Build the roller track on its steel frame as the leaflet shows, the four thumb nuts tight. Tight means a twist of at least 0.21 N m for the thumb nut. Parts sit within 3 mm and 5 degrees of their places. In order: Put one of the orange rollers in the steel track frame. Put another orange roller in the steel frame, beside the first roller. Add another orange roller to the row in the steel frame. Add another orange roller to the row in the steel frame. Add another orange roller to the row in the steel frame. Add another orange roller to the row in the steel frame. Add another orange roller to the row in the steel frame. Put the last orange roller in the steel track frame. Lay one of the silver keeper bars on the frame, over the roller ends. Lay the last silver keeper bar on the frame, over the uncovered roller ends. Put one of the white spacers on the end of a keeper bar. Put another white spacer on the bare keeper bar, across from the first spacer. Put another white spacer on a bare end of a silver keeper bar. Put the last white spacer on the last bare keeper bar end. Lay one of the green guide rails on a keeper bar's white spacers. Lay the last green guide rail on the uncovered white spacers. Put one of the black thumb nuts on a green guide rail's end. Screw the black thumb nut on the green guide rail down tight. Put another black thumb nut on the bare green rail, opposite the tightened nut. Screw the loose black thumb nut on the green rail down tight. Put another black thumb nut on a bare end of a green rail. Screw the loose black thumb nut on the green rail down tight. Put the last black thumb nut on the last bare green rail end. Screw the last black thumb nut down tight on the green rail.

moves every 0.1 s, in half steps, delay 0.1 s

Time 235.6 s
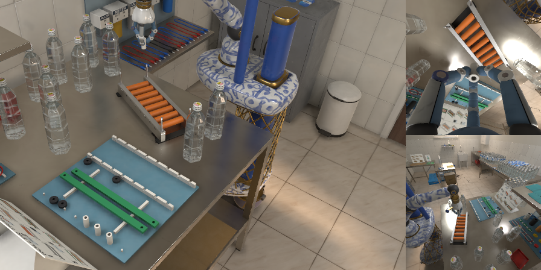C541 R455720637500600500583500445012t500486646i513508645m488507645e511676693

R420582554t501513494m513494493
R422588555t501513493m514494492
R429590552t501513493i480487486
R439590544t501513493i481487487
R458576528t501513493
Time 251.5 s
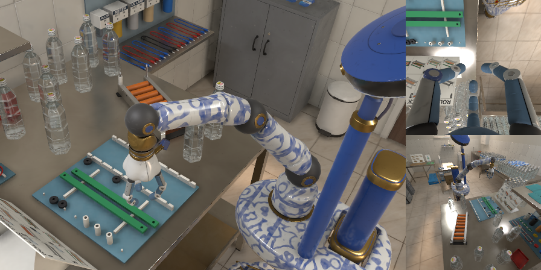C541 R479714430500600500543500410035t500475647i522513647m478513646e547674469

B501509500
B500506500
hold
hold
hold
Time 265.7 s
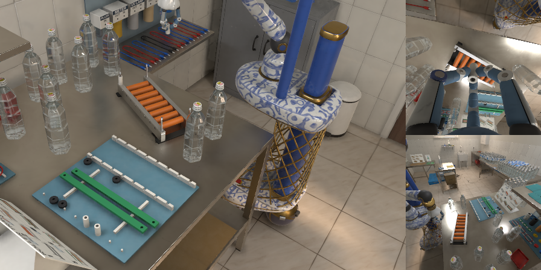C541 R481716670500600501558500419012t500486644i511507644m487507645e557674692

B514501500
B510500500
B506500500
hold
hold
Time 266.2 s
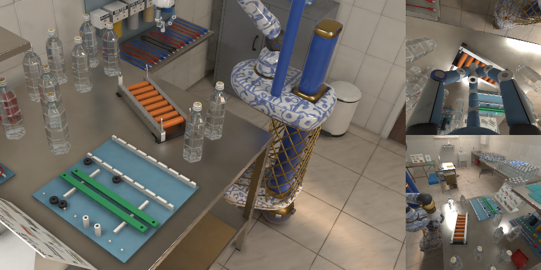C541 R476716674500600501558500419012t500486644i511507644m487507645e552674695

hold
hold
R489512501
R477530500
R461554500500498500500
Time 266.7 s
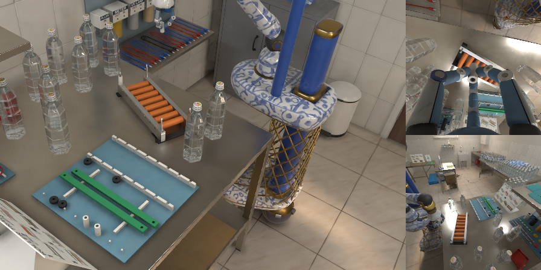C541 R475718673500600501558500419012t500486644i511507644m487507645e551675695

R449574499i478482480
R444590500500498500500
R448596501500496500500
R458598502
R469592500500498502500
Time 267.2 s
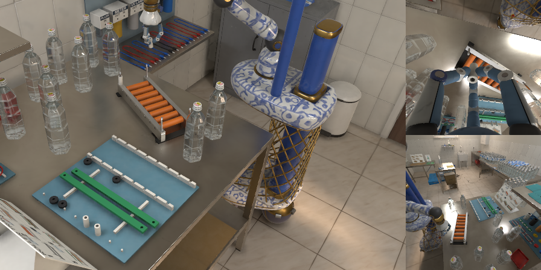C541 R462740674501600501560500420012t500486644i511506643m488507645e541687694

R484570500
R492546500
R498522501
hold
hold
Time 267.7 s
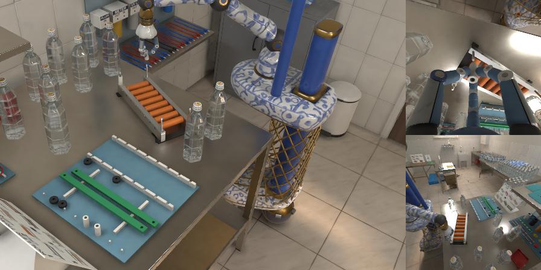C541 R459754674501600500560500420012t500486644i511506643m488507645e537692695

hold
hold
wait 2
R502502500500500502500
R502506500
R503508503497500503500
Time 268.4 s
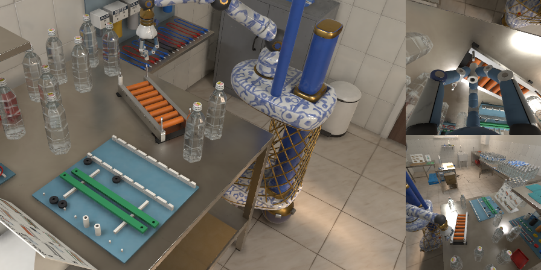C541 R459754674500600500560500420012t500486644i511506643m488507645e538691695

R501510502
R503510503499500504500
R501510502499500504500
R503508505499500504500
R503510505499500504500
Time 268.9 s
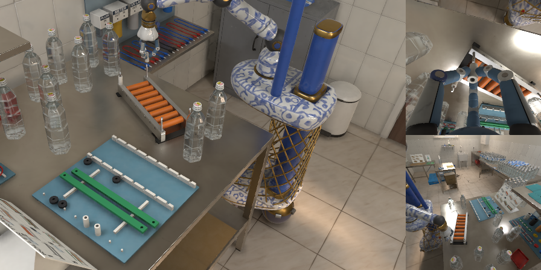C541 R459757675497600499561501420012t500486644i511506643m488507645e540689698

R501510502499500504500
R501510502499500504500
R501510502
R500510500
R499510496
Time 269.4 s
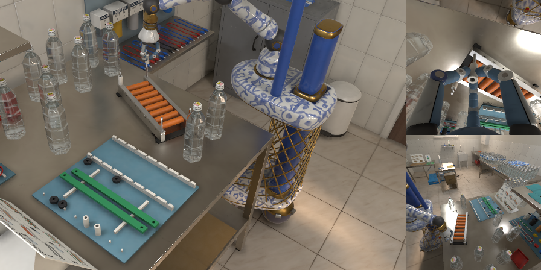C541 R460760675494600498561502420012t500486644i511506643m488507645e541686700

R500510494
R499510496
R499510498
R500510500
R500510500
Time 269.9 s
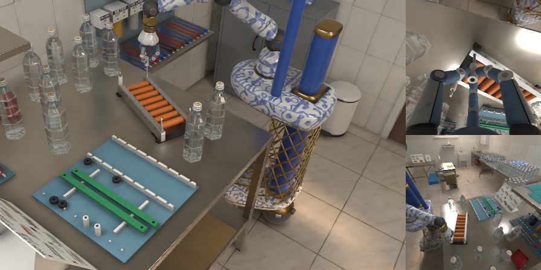C541 R459763674494600498561502420012t500486644i511506643m488507645e540688699

R500510500
R500512500
R502508500
R500504500500500502500
R500500500
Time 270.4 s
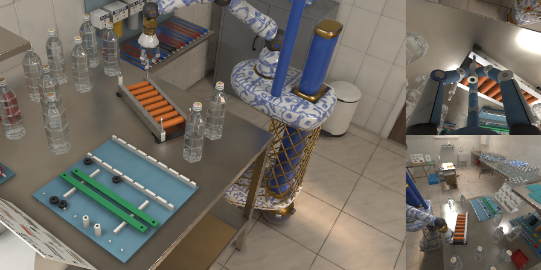C541 R459765674493600498561502420012t500486644i511506643m488507645e540688699

hold
hold
R502516500498500500500
R501532502496500501500
R501544504
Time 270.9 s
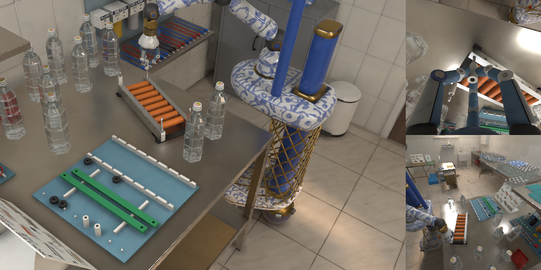C541 R460768674493600497561502420012t500486644i511506643m488507645e540688700

R501548502498500501500
R500542502
R500532502
R500516500
hold
